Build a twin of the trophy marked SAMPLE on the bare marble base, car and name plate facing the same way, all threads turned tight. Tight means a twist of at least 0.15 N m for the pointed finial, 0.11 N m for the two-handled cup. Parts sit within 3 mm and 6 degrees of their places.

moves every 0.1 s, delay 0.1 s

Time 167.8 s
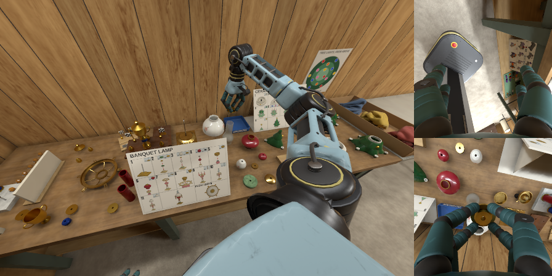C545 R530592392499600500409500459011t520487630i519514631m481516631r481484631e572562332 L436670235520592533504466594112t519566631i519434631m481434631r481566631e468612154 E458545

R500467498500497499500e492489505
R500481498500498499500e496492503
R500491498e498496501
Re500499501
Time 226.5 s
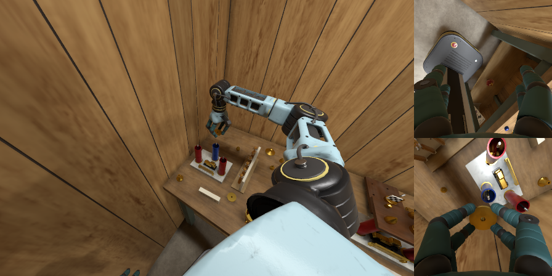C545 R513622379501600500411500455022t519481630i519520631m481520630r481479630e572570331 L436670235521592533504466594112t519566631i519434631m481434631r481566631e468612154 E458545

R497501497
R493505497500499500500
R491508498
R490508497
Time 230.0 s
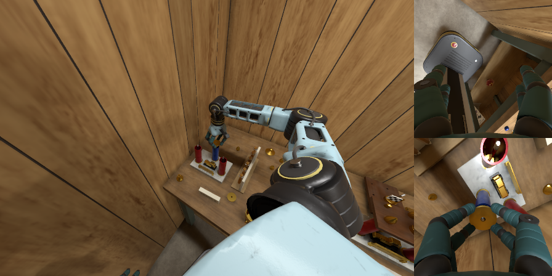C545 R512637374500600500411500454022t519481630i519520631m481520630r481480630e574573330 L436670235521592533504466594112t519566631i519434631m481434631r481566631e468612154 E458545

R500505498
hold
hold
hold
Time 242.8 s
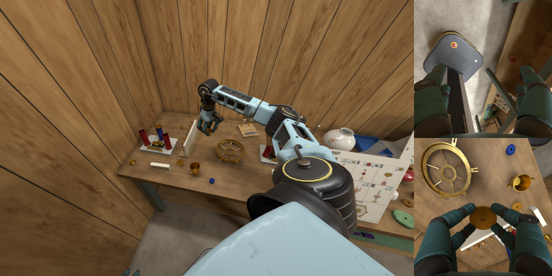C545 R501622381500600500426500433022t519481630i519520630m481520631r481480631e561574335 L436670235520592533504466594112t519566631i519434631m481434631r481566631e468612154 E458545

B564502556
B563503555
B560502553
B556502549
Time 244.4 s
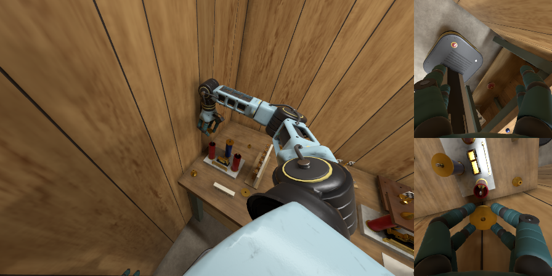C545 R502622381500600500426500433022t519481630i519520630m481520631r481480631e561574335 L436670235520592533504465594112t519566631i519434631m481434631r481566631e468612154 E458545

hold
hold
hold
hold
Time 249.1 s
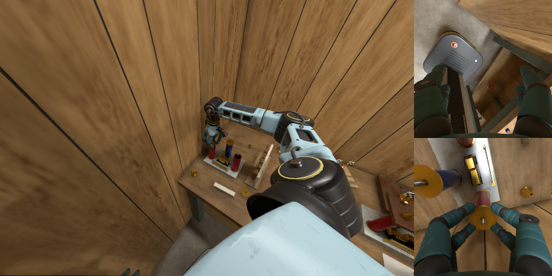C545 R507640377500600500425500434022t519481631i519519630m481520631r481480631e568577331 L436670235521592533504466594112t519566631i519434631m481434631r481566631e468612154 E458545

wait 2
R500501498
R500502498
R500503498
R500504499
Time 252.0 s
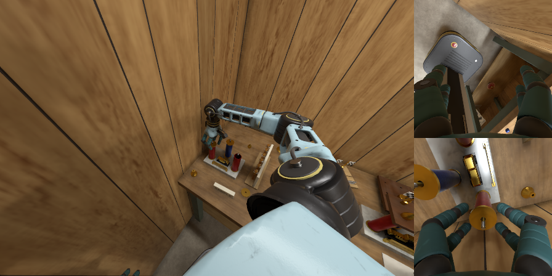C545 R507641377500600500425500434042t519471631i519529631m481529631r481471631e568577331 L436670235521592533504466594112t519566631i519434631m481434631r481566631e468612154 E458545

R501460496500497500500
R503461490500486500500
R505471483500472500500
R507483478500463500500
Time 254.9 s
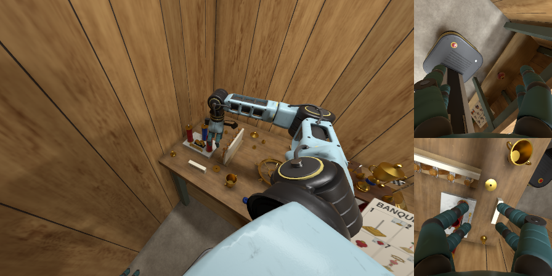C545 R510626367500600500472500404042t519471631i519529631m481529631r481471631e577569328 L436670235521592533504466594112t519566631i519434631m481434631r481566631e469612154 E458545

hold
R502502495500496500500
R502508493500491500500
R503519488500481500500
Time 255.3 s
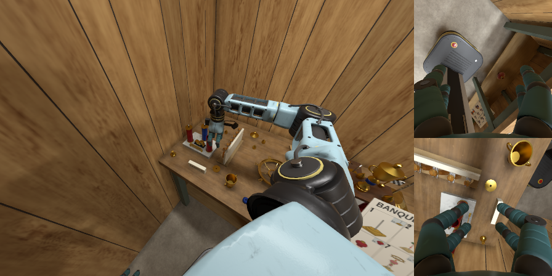C545 R510626367500600500474500404042t519471631i519529631m481529631r481471631e576569329 L436670235520592533504465594112t519566631i519434631m481434631r481566631e468612154 E458545

R505527482501472500500
R507532478501466500500
R508532477501465500500
R506527481500471500500
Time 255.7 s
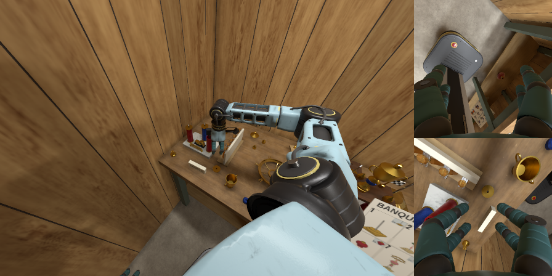C545 R512636362500600500505500400042t519471631i519529631m481529631r481471631e579568327 L436670235521592533504466594112t519566631i519434631m481434631r481566631e468612154 E458545

R504519486500479500500
R502510492
R501504496500495500500
hold
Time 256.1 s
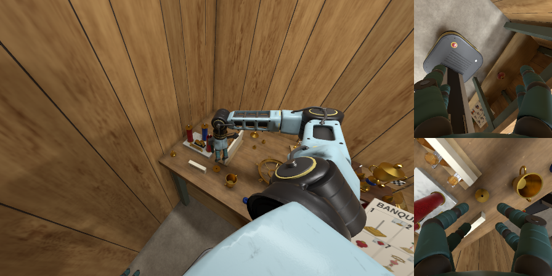C545 R514642358500600500528500404042t519471631i519529631m481529631r481471631e581568326 L436670235521592533504466594112t519566631i519434631m481434631r481566631e468612154 E458545

hold
hold
R499504500
R498510501
R498519502
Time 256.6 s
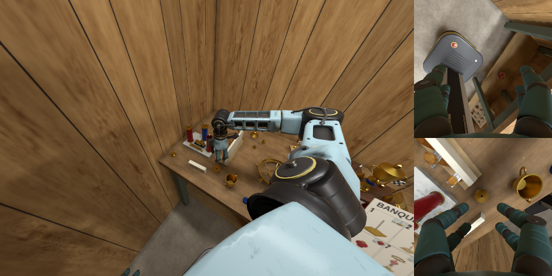C545 R514642358500600500529500404042t519471631i519529631m481529631r481471631e581568326 L436670235521592533504466594112t519566631i519434631m481434631r481566631e468612154 E458545

R499526502
R500531500
R500533499
R500533498
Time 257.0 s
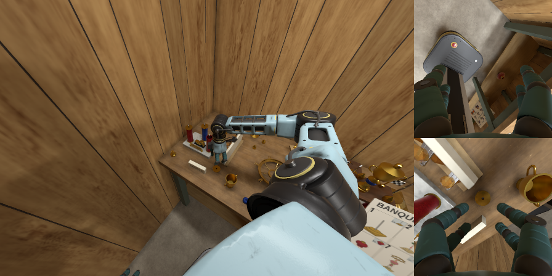C545 R513650358500600500528500404042t519471631i519529631m481529631r481471631e579572326 L436670235521592533504466594112t519566631i519434631m481434631r481566631e468612154 E458545

R500533499
R500533499
R500532499
R500527499
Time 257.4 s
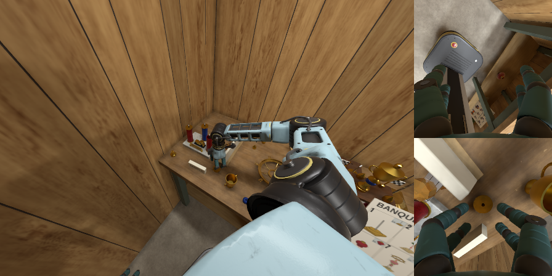C545 R513662359500600500529500404042t519471631i519529631m481529631r481471631e576577327 L436670235520592533504466594112t519566631i519434631m481434631r481566631e468612154 E458545

R500521499
R500512499
hold
hold
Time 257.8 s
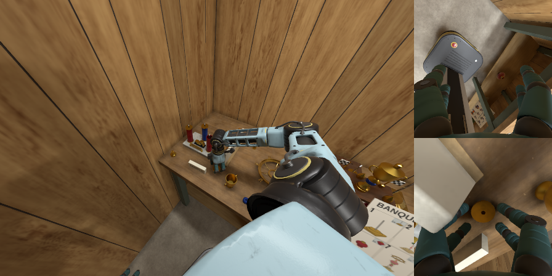C545 R513670358500600500528500404042t519471631i519529631m481529631r481471631e574581326 L436670235521592533504466594112t519566631i519434631m481434631r481566631e468612154 E458545

hold
hold
R500502499
R500504499
R500506499
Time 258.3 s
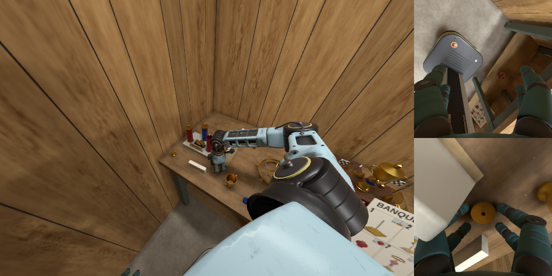C545 R513671358500600500528500404042t519471631i519529631m481529631r481471631e574582326 L436670235521592533504466594112t519566631i519434631m481434631r481566631e468612154 E458545

R500506499
R500507499
R500506499
R500504498
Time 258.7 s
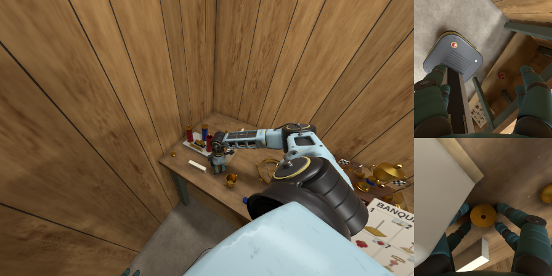C545 R513673359500600500528500404042t519471631i519529631m481529631r481471631e573583326 L436670235521592533504466594112t519566631i519434631m481434631r481566631e468612154 E458545

hold
hold
hold
Rt499506500i500495500m500495500r500505500
Rt499512500i500489500m500489500r500511500
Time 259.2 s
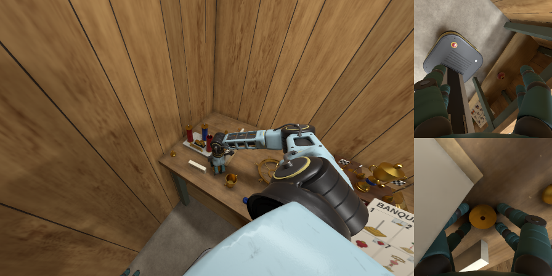C545 R513674358500600500528500404042t519471631i519529631m481529631r481471631e573583326 L436670235521592533504466594112t519566631i519434631m481434631r481566631e468612154 E458545

Rt500512500i500489500m500489500r500511500
Rt500502500i500497500m500497500r500502500
Rt500503498i500493498m500492498r500507498
Rt500508496i500486495m500486495r500513495
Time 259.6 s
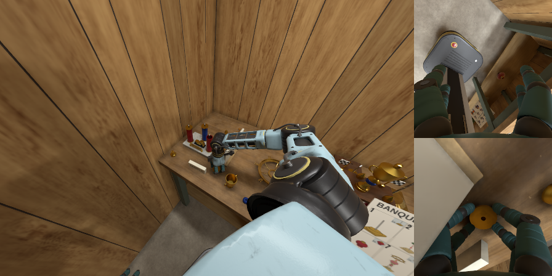C545 R513674358500600500528500404027t519479631i519522631m481522631r481478631e573583326 L436670235521592533504466594112t519566631i519434631m481434631r481566631e468612154 E458545

Rt500510497i500485495m500485495r500515495
Rt500508497
hold
hold
R500493499
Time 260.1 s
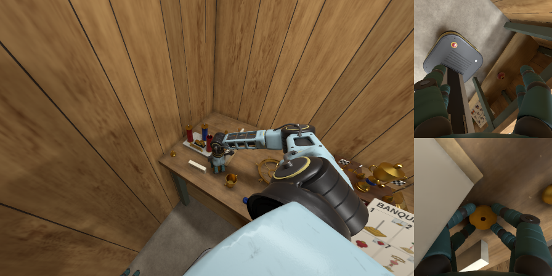C545 R513674358500600500528500404023t519481630i519520630m481520630r481480630e573583326 L436670235521592533504466594112t519566631i519434631m481434631r481566631e468612154 E458545

R500484499
R500467500
R500452499
R500439500
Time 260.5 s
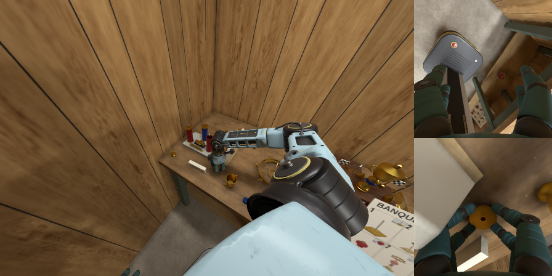C545 R513670358500600500528500404023t519481630i519520630m481520630r481480630e574581326 L436670235521592533504466594112t519566631i519434631m481434631r481566631e468612154 E458545

R500432499
R499429501499501500500
R497431505499502500500
R490442521499507500500
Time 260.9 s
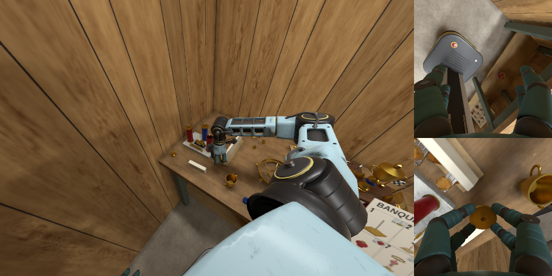C545 R513649359500600501528501404023t519481630i519520630m481520630r481480630e579571326 L436670235521592533504466594112t519566631i519434631m481434631r481566631e468612154 E458545

R481456538499512500500
R475468553499516500500
R471475559500518500500
R472478558500518500500
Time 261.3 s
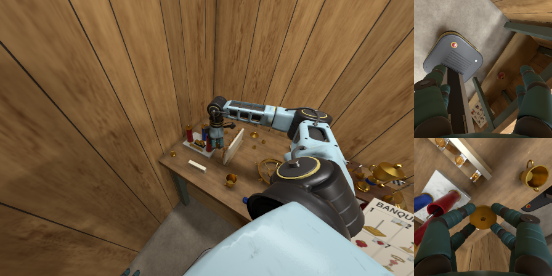C545 R509632369499600500517500402023t519481630i519520630m481520630r481480630e574572330 L436670235520592533504465594112t519566631i519434631m481434631r481566631e468612154 E458545

R474480553501517500500
R480486540501513499500
R486492526502509499500
R492497513
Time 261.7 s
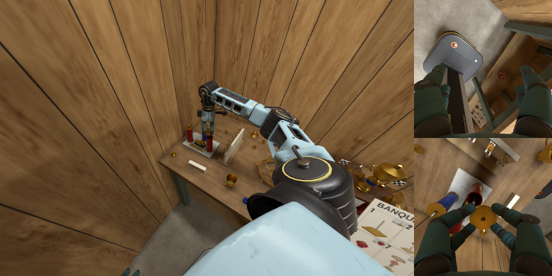C545 R500626387499600499498499400023t519481630i519520630m481520630r481480630e556576335 L436670235520592533504466594112t519566631i519434631m481434631r481566631e469612154 E458545

R497499505t499506498i501486495m501486495r501514495
R499500501501501500500
hold
hold
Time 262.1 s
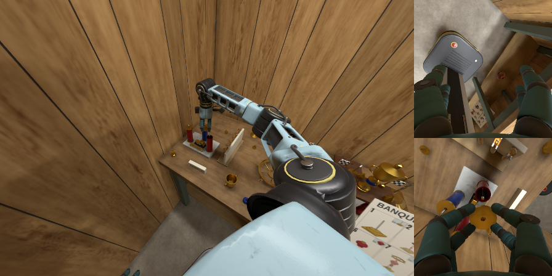C545 R498625391500600500494500400023t519481630i519520630m481520630r481480630e552576336 L436670235520592533504466594112t519566631i519434631m481434631r481566631e468612154 E458545

R500499499
R502500499
R505502498
R509506498
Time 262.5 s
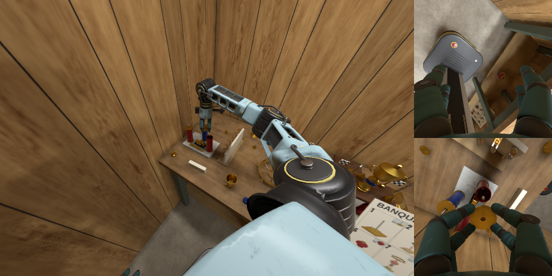C545 R499626391500600500494500400023t518481630i519520630m481520630r481480630e552576336 L436670235521592533504466594112t519566631i519434631m481434631r481566631e469612154 E458545

R513512498
R514515498
R511514498
R505510498
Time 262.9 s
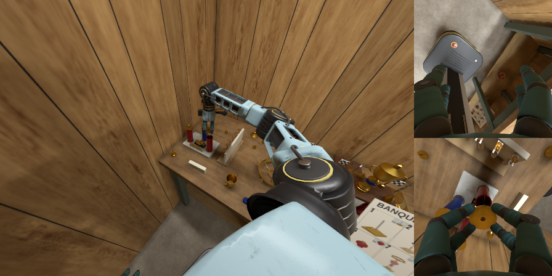C545 R503630391500600500494500400023t518481630i519520630m481520630r481480630e555577336 L436670235521592533504466594112t519566631i519434631m481434631r481566631e468612154 E458545

R502505499
hold
hold
hold
hold
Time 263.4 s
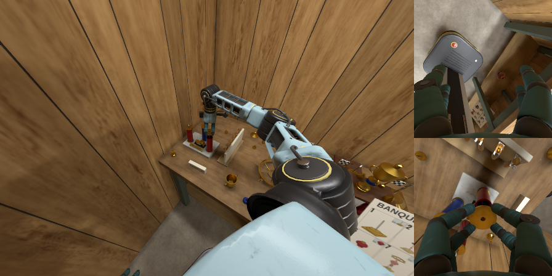C545 R503632391500600500494500400023t518481630i519520630m481520630r481480630e556578335 L436670235521592533504466594112t519566631i519434631m481434631r481566631e468612154 E458545

R500501498
R500503498
R500505498
R500506499
hold
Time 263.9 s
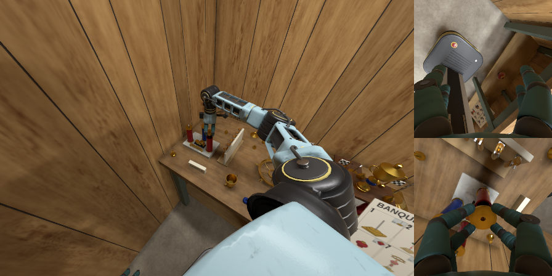C545 R503633391500600500494500400023t518481630i519520630m481520630r481480630e556578335 L436670235521592533504466594112t519566631i519434631m481434631r481566631e468612154 E458545

hold
hold
hold
R500505498
R500510498
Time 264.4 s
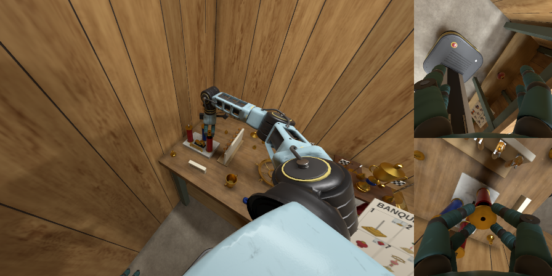C545 R503634391500600500494500400023t518481630i519520630m481520630r481480630e556579335 L436670235521592533504466594112t519566631i519434631m481434631r481566631e468612154 E458545

R500515498
R500515499
R500511499
hold
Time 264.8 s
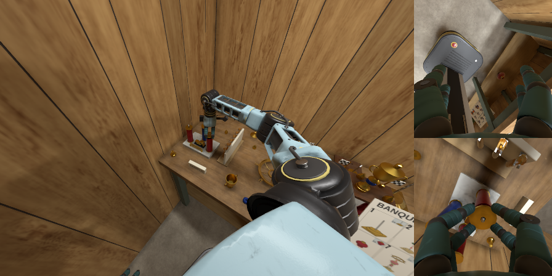C545 R504638391500600500494500400023t518481630i519520630m481520630r481480630e555580335 L436670235521592533504466594112t519566631i519434631m481434631r481566631e468612154 E458545

hold
hold
hold
R500500499
R500502499
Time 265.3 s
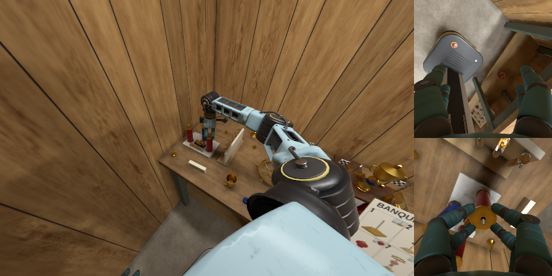C545 R504640391500600500494500400023t518481630i519520630m481520630r481480630e555580334 L436670235521592533504466594112t519566631i519434631m481434631r481566631e468612154 E458545

R500504499
R500505499
R500504499
hold
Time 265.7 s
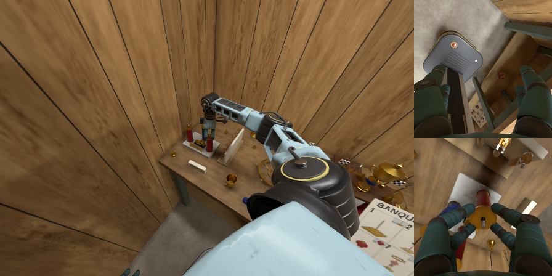C545 R503641391500600500494500400023t518481630i519520630m481520630r481480630e555581334 L436670235521592533504466594112t519566631i519434631m481434631r481566631e468612154 E458545

hold
R500499499
hold
hold
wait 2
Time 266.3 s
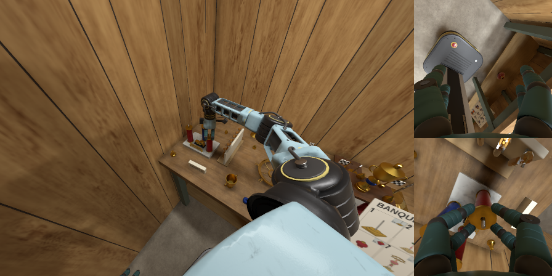C545 R503641391500600500494500400023t518480630i519520630m481520630r481480630e555581334 L436670235521592533504466594112t519566631i519434631m481434631r481566631e468612154 E458545

hold
Rt500504499i501492497m501492497r501509497
Rt500501500i500499500m500499500r500502500
Rt500498500i500502500m500502500r500498500
Rt500496500i500503500m500503500r500496500
Rt500494500i500506500m500506500r500494500
Rt500493500i500507500m500507500r500493500
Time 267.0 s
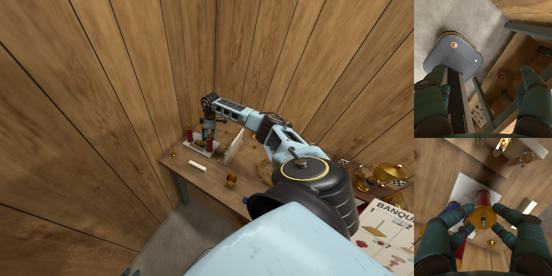C545 R503641391500600500494500400028t519478630i519522630m481522630r481477630e555581334 L436670235521592533504466594112t519566631i519434631m481434631r481566631e468612154 E458545

Rt500495501i500505501
Rr500497501
hold
hold
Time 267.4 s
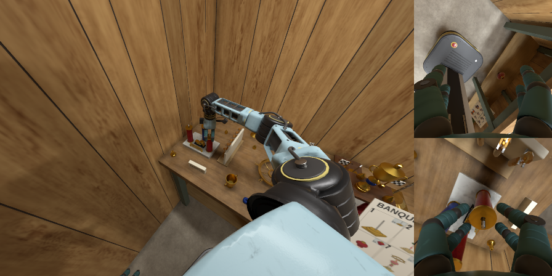C545 R503642391500600500494500400042t518471631i519529631m481529631r481471631e555581334 L436670235521592533504466594112t519566631i519434631m481434631r481566631e468612154 E458545

R500497498m500500501
R500491498
R501480499
R502464499500499500500
R511457500500494500500
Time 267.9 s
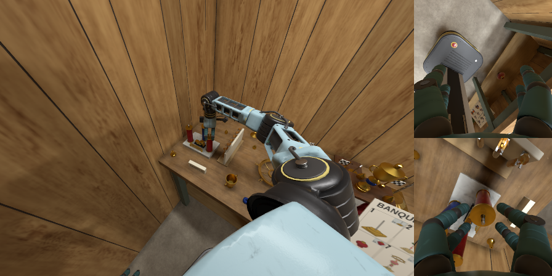C545 R504638391500600500494500400042t518471631i519529631m481529631r481471631e555580334 L436670235521592533504466594112t519566631i519434631m481434631r481566631e468612154 E458545

R531463503500483500500
R551474505500473500500
R564484507500466500500
R568488507500464500500
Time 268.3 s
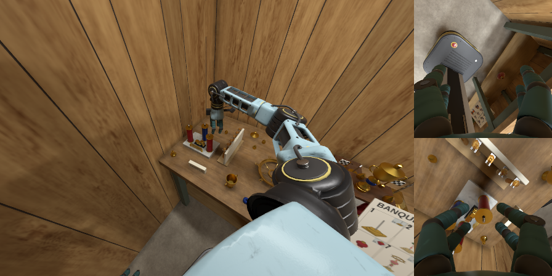C545 R514627392500600500514500401042t519471631i519529631m481529631r481471631e562575334 L436670235521592533504466594112t519566631i519434631m481434631r481566631e469612154 E458545

R569489508500464500500
R568489507500464500500
R568489507500464499500
R568489507500463499500
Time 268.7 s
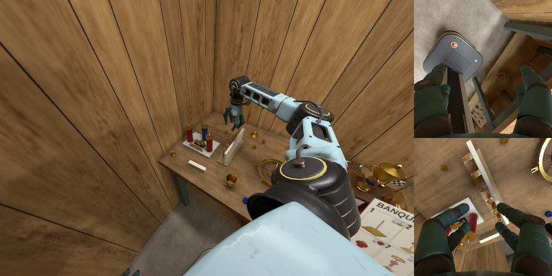C545 R537623395499600500553501415042t518471631i519529631m481529631r481471631e575568330 L436670235521592533504466594112t519566631i519434631m481434631r481566631e468612154 E458545

R569490508500463499500
R568490508500464500500
R564490507500466500500
R556491505501470500500
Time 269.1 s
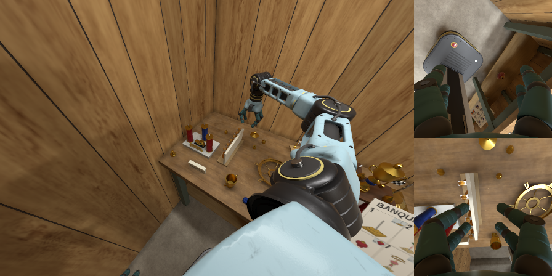C545 R560620398499600500583500445042t518471631i519529631m481529631r481471631e582562326 L436670235521592533504466594112t519566631i519434631m481434631r481566631e468612154 E458545

R542493503501477499500
R528495502501485499500
R514497501500492499500
hold
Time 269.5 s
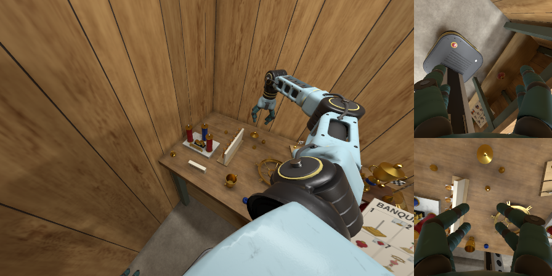C545 R574618400499600500595501468042t518471631i519529631m481529631r481471631e584560324 L436670235521592533504465594112t519566631i519434631m481434631r481566631e468612154 E458545

R501499499
hold
hold
B499499499
B493495496
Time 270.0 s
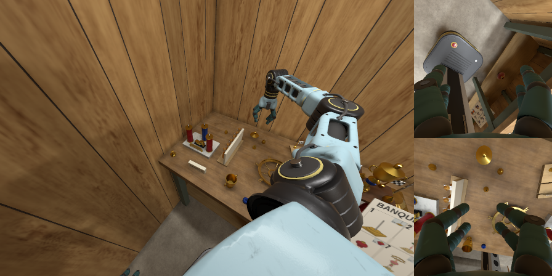C545 R575618400500600500595500469042t518471631i519529631m481529631r481471631e584560324 L436670235521592533504466594112t519566631i519434631m481434631r481566631e468612154 E458545

B484489491
B474483485
B465477480
B456471476
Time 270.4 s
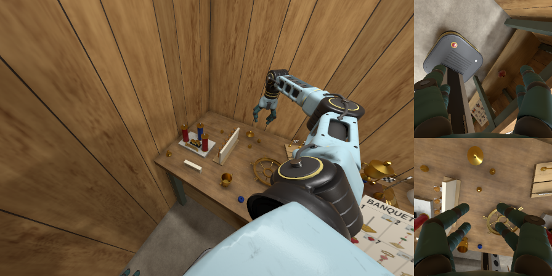C545 R576618400500600500595499469042t518471631i519529631m481529631r481471631e586560323 L437670234521592533504466594112t519566631i519434631m481434631r481566631e470612153 E458545

B450467472
B446465469
B443463468
B442462468
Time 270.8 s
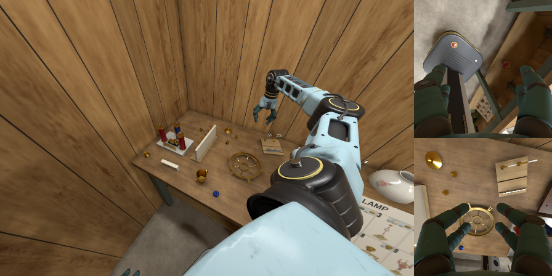C545 R575618400500600500595500469042t518471631i519529631m481529631r481471631e584560324 L436670235520592533504466594112t519566631i519434631m481434631r481566631e468612154 E458545

B443463468
B446465469
B450467472
B456471475
